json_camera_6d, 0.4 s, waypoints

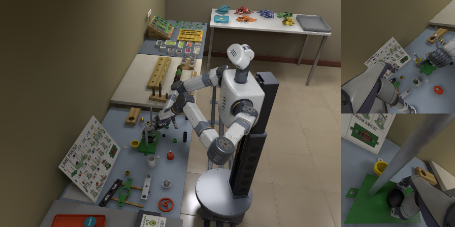R -146 176 1873, -2 80 61, -88 -30 36, 49, tips 14 15 124, 24 79 125, 6 79 125, -10 43 56, -22 42 51. L -28 66 1514, -2 79 61, 97 17 -18, 96, tips 15 12 123, 23 -106 124, 6 -106 125, -10 -40 66, -22 -39 60. Base. Camera 2088, 2 -79 -62
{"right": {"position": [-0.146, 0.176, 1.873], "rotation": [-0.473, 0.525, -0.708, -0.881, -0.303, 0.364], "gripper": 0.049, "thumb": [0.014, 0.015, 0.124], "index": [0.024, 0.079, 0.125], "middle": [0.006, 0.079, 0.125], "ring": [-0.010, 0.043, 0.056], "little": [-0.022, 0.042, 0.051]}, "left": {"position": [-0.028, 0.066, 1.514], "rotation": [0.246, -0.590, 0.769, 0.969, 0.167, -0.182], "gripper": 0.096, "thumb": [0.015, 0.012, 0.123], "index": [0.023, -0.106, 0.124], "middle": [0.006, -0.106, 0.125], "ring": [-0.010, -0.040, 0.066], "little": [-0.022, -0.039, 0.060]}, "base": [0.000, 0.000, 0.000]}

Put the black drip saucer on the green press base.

{"right": {"position": [-0.145, 0.176, 1.873], "rotation": [-0.471, 0.525, -0.709, -0.882, -0.297, 0.366], "gripper": 0.059, "thumb": [0.016, 0.009, 0.124], "index": [0.024, 0.085, 0.125], "middle": [0.006, 0.085, 0.125], "ring": [-0.010, 0.042, 0.056], "little": [-0.021, 0.041, 0.051]}, "left": {"position": [-0.028, 0.066, 1.514], "rotation": [0.246, -0.590, 0.769, 0.969, 0.167, -0.182], "gripper": 0.096, "thumb": [0.015, 0.012, 0.123], "index": [0.023, -0.106, 0.124], "middle": [0.006, -0.106, 0.125], "ring": [-0.010, -0.040, 0.066], "little": [-0.021, -0.039, 0.060]}, "base": [0.000, 0.000, 0.000]}
